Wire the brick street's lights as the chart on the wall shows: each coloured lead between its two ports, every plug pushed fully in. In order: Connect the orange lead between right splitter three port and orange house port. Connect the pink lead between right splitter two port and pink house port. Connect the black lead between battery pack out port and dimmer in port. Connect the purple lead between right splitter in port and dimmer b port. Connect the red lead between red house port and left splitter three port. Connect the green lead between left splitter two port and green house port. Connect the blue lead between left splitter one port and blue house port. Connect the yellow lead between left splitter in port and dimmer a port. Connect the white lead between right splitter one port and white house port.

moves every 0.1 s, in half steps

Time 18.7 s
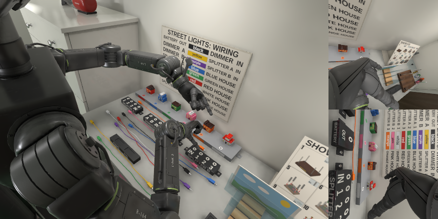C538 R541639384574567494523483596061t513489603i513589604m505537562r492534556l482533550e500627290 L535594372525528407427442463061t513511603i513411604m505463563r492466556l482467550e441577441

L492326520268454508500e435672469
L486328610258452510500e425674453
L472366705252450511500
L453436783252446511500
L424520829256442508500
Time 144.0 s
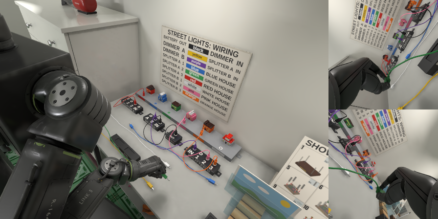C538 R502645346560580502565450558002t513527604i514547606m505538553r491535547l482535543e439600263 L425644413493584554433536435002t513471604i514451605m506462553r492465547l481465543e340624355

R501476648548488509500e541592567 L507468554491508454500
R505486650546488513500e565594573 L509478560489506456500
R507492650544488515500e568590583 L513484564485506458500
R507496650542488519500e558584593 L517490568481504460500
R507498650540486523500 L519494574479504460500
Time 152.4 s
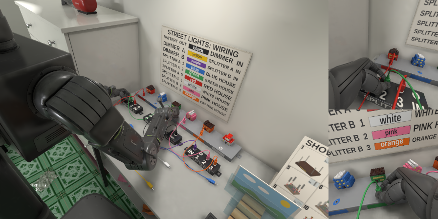C538 R513664457474566570594501535003t516527604i514549606m505538553r491536547l482535542e483626346 L451664484574566489483503402002t514471604i513450605m506464557r492465551l482467546e360624415

Rt500498500i499501500 Lt499510501i499491501r500500503
Rt499495500i499506499m500500501r500499501l500499501 Lt500506500r500500502l500500501
R500498496t498493500i499509499m500500502r500500503l501498502 Lt500501500i500499500m500499502l500500501
Rt498496500m500499506r500499503l500499503
Ri500503500m500499504r500498506l501498504 Lm500500501l500500501
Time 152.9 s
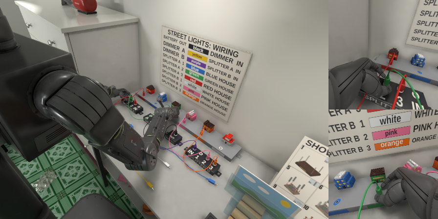C538 R513663457474566571594501535013t514521604i512557605m505537555r491536549l482534544e483626346 L451664483574566489483503402014t512479604i513442605m505463562r492466555l482467549e359624415

R500496498t498499500i500501500m500499506r500499503l500499505 L500496498t500501500i500499500
R500484494500500498500t499499500m500500504r500500503e510496496 L498490498t500501500i500499500
R502462490500500494500m500500504r500500502 L494482500
R504426486498500486500l500500501 L490464500504500500500
R504396482496498474500 L486446498510502502500
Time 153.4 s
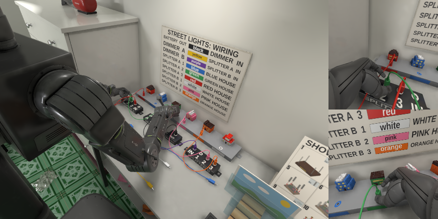C538 R513659456476567570594498534014t513520604i512559605m506536562r492534554l482533549e485626344 L450662483574566489483503402015t512480604i513442605m505464563r492466555l482467550e359624415

R508378476493498464500r500500501 L488432494520504506500
R513380470491498456500e532494477 L492426490528506509500
R521400464489498452500 L500426484536508513500
R529424457485498450500 L506432478542508517500
R535454443483498450500 L513444470544508519500
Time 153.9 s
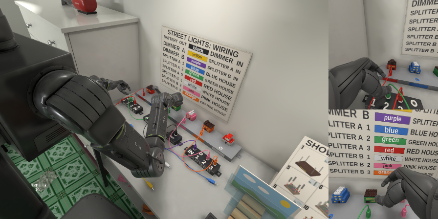C538 R516639451492575566590477536014t513520604i512559605m506536562r492534555l482533550e490625338 L449650482570571498479518404015t512480604i513442605m505464563r492466555l482467550e355625412

R539474429479500452500 L517456460546508521500
R540490407477500454500 L521472448544506523500
R540494391473502454500 L521484438545504527500e517522450
R538498373471502457500 L519494430543504529500e519522442
R533498363467504459500 L517496424541504531500e519522438
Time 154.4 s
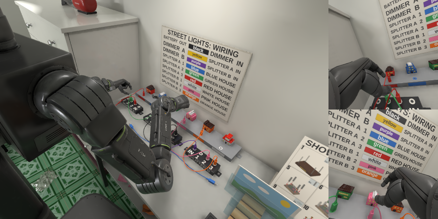C538 R525635435518582554579455542014t513520604i512559605m506536562r492534555l482533550e496623324 L452643474558579518470542414015t512480604i513442605m505464563r492466555l482467550e358629403

R531498359465504463500e538464387 L515498420537502533500e521520434
R529498357463504465500 L513498420535502535500e521518436
R527500355459504469500 L513500420533500537500e515512450
R527500355457504471500 L513498420531500537500e511506468
R527498355456502475500 L513498420529500539500e510502486
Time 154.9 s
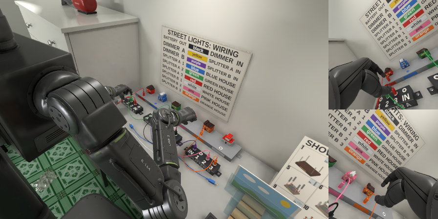C538 R532635406540585533568448552014t513520604i512559605m506536562r492534555l482533550e504614301 L455643459538584538457553427015t512480604i513442605m505464563r492466555l482467550e361632392

R527498357454502477500 L513498420525500542500e512500500
R531500357452502479500 L513502420521500544500e516500514
R533500359450502483500 L513506420519498546500e526500514
R540500367448502485500 L513512424515498548500e540504491
R544500377448502489500 L513522428513500550500e549506471
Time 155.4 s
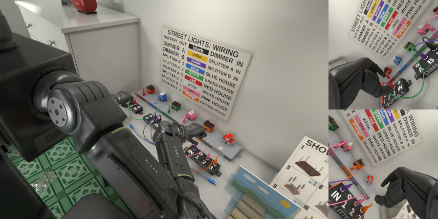C538 R540635375554584504560458568014t513520604i512559605m506536562r492534555l482533550e512593283 L457644442510584553440548435015t512480604i513442605m505464563r492466555l482467550e365632392

R548502395446500491500 L515532436509500552500
R548510413446500495500 L515544444505502552500e557504455
R545528435448498499500 L515554456501502552500e561500445
R541552449450498501500 L515562466499502552500e559498459
R535582461458498501500 L514566476497504552500e558494487
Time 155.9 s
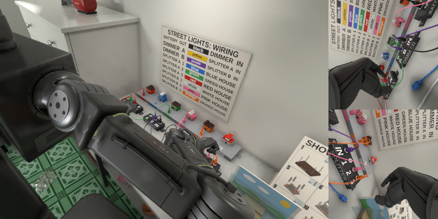C538 R550639357557578475558482579014t513520604i512559605m506536562r492534555l482533550e520574282 L459653432481581556427526437015t512480604i513442605m505464563r492466555l482467550e376633383

R525606472468498501500 L512564484495504550500e552492521
R512618484480498502500 L508558492493504542500e543490527
R502618494 L504550496493504534500e534492519
R496596498 L500536498
R494570500 L498524498496502512500
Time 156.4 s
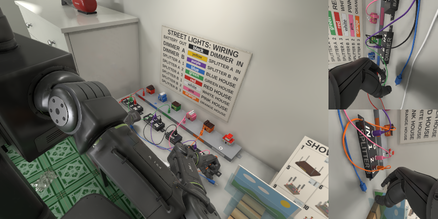C538 R554659353557574465558495581014t513520604i512559605m506536562r492534555l482533550e513592283 L461663430461575554421504439015t512480604i513442605m505464563r492466555l482467550e384631386

R496540500
L498506500
hold
hold
hold
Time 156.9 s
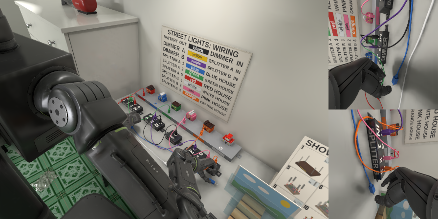C538 R553666353557574465557495582014t513520604i512559605m506536562r492534555l482533550e511596284 L461666430459574553421500439015t512480604i513442605m505464563r492466555l482467550e385631386

hold
hold
hold
R496498500 L496500500
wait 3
R498502502496500500500 L498502500e498498510
R498508502494500502500 L496508500498502498500e496498514
R498514504492500504500 L496516500e494500514
R498520502492500504500 L496520500
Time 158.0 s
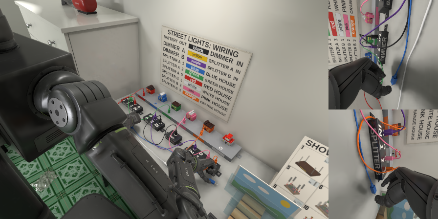C538 R553667353556574463558497582014t513520604i512559605m506536562r492534555l482533550e510597285 L461666430460574553420500439015t512480604i513442605m505464563r492466555l482467550e384631388

R498520502 L496522498
R498522500498500502500t500502500i500498500 L498522498t500497500i500503500
R496518500t500504500i500495500 L498518498t500495500i500505500
R498512500 L498514500i500505500
R498506500t500504500i501495500 L498508500t500496500i500505500
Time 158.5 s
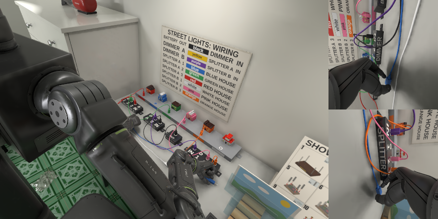C538 R553671354555574461558500582010t513523604i513555605m506536562r492534555l482533550e509600286 L460671430460575553420500440009t512476604i513446605m505464563r492466555l482467550e384631388

Rt500503500i501495500 Lt500496500i500505500
R498500502t500503500i501495500 Lt500496500i500505500
Rt500503500i500495500 Lt500496500i501506500
Rt500503500i500495500 Li500503500
Ri500495500 Lt501496499i501505498m500500499
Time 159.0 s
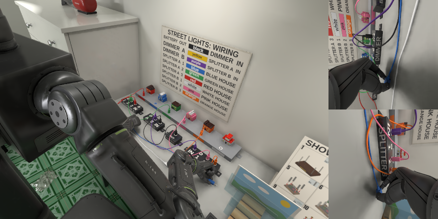C538 R553672354555574461558500582003t513527604i513549606m506536562r492534555l482533550e509601287 L460672430460575553420500440003t512472605i513450606m505464563r492466555l482467550e384631388

Rt500503499i501496498 Lt501491497i501509496m500500497r500500498l500500498
Rt500507498i501492497m500500498r500500498l501501499 Lt501489496i502511495l501500498
Rt501510497i502491496m500500497l501500498 Lt501488496i502511496m500500497r500500497
Rr500500498 Lm500500497l501500498
Rt501511497i502490497m500500497r500500498l501500498 Lt501489497r500500498
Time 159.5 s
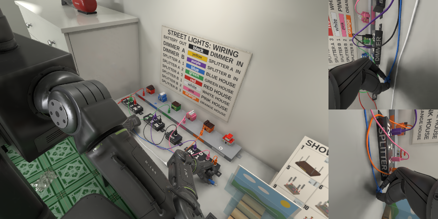C538 R553672354555574461557500582002t513527604i514547605m506536560r492534553l482533548e509601287 L460672430460575553420500440002t513471604i513452605m505463559r492466553l483467548e384631388

R488490490m500500497r500500498l501500498 L494496496500502498500m500500497r500500498l500500498
R476480478504500498500r500500498 L490492492502502494500e486504484
R449460461510498496500t501510497i501490496m500500497r500500498l500500498 L482482486502502488500m500500497r500500498l500500498e469508467
R425442445516498492500 L474474480502502480500e455510451
R405424444524496490500m500500497r500500498l500500498 L464464479502502474500m500500498r500500498l500499498e439510447
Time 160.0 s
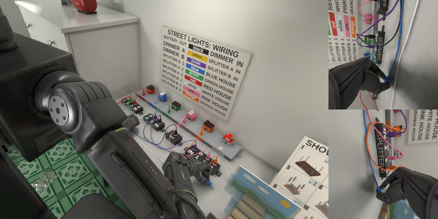C538 R548667349557575465557495582001t513528604i514547605m506536555r492534550l482533545e509594281 L459670429465577554420505441002t513471605i514451605m505463555r492466550l482467545e380632384

R391412452530496487500e483430432 L456458479503502470500e427508455
R385408468536494487500e449454421 L448450485501504468500m500499498r499499498
R384408484540494487500t502510497m500501499r500501498l500501499e408486414 L442444489501504468500
R392414506542492487500e383514420 L438440495499504466500
R403424530542492489500e387534444 L434436501497504466500
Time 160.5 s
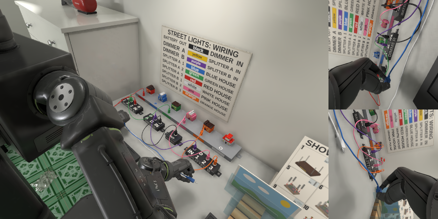C538 R526650344563577486552472581002t513528604i514547605m506537553r492535548l482534543e499586266 L450660425483582555421522443002t513471605i514451605m505462553r491465548l482466543e364633378

R409440560544490491500e404556476 L430436511495502464500
R414458588546488495500e422576505 L430434523493502464500
R416476608546488499500e433594529 L437438535491502464500
R418486620546486501500e437602547 L445444547489502466500
R422494627544486505500e443602561 L457452559487502466500
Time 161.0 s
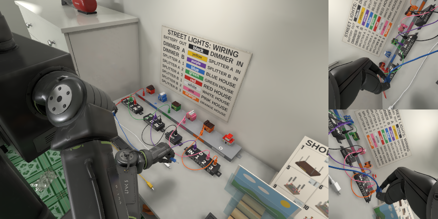C538 R509642360565575513546448572002t513528604i514547605m506537553r492535548l482534543e483601266 L438648430505586551427538443002t513471605i514452605m505462553r491465548l482466543e345630382

R428496633542484509500e451596573 L467460569487502468500
R437500637540484513500e458590583 L479468578485500468500
R443500639538484515500e464584591 L488476584485500470500
R447500641536484517500e470578599 L494484590483498470500
R451498643534486519500e474570604 L498490592483498472500
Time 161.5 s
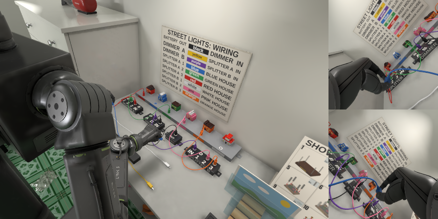C538 R496642387557573538545434560002t513528604i514547605m506537553r492535548l482534543e473619282 L434642444523588542436546439002t513471604i514452605m505462553r491465548l482466543e337625392

R455498643532486521500e476564612 L500494592481496472500
R459498645530486523500e480556616 L502496592482496474500
R463498647528486525500e482548620 L502496590480494474500
R469496647525488528500e484538626 L502496588480494476500
R473496649523488528500e496528630 L504496586480494478500
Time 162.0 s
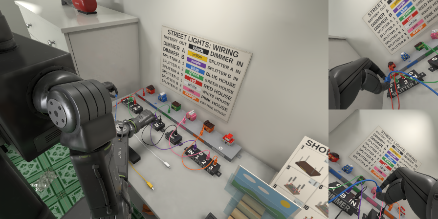C538 R488642416542571556551430550002t513528604i514547605m506537553r492535548l482534543e468630305 L435642462538587531446548430002t513471604i514452605m505462553r491465548l482466543e337622404

R477496648521490528500e516516636 L506498584480492478500t502489496i501510497r500499499l500499499
R483496650519490530500e545502641 L509498580480492478500
R491496648517492532500e551490643 L511498578480490478500
R503496648515492534500e537482641 L517496576478488480500
R513496648513494536500i501491497r499501499l500501500e519476638 L521496574476488480500
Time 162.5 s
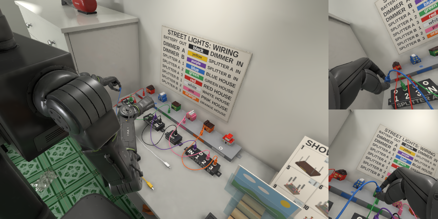C538 R484642446525570566562436545002t513528604i514547605m506537553r492535548l482534543e474631332 L437642479549585521457544421002t513470604i513451606m505462553r491465547l482465542e341620413

R523498646513496540500e506468636 L525496568472486479500
R531500641511496546500 L527500562470482477500
R536508625509498550500 L527506550468480477500
R538516605505500552500 L525514540468478477500
R535528577503504552500 L520526526466476479500
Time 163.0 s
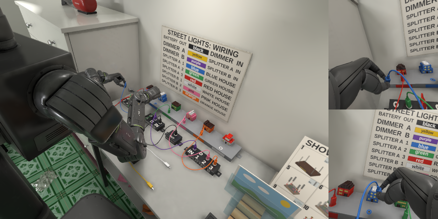C538 R489644473503570571578454543002t513528604i513548605m506537553r491536547l482535543e474624356 L442643491560579509473531409002t513470604i513451606m505462553r491465547l482465542e350619419

R531536553501506552500e517460566 L514536516466474479500
R525542532499508552500e525466548 L506546508466472479500
R518546516495510550500e523472536 L502552502466472479500
R514542506495510548500e513478528 L500550498468474481500
R506538500493510542500e510480522 L500546498472476485500t501491497i502512496r500499500
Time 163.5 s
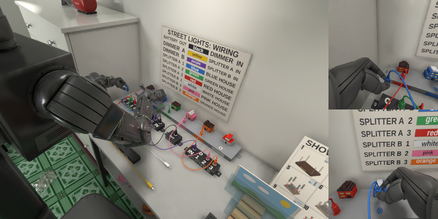C538 R493652480484569571590481539002t513528604i513548605m506537553r491536547l482535543e477618365 L444650493569572503491513401002t513470604i513451606m505462553r491465547l482465542e358623415

R504526500495510534500e508484518 L500534498480480488500
R502520498494508522500 L498524498486486492500
R502510498496504512500 L498512498492492496500
R500504498498502506500 L500504496
hold
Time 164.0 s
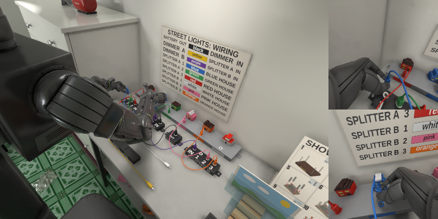C538 R494657481475567570594500534002t513528604i513548606m506537553r491536547l482535543e478616367 L444656493574567502503500400002t513471604i513451606m505462553r492464547l482465542e361625413

hold
L500498498
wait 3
R500498496
R502498496 L502498496
hold
R502498496
